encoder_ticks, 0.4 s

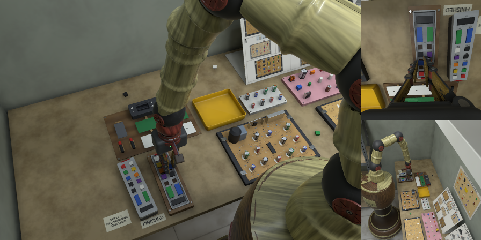R joints 28 19 53 96 0 11 28, 411 -201 47, 1 0 -100, 83 56 0, 15. Torso joints 268. Base. Camera 290 287 957, 11 -59 -80, -98 -21 2
2366,2262,2648,3146,2052,2176,2365,15,268,0,0,2048

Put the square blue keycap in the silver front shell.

2365,2266,2649,3143,2052,2173,2366,12,268,0,0,2048
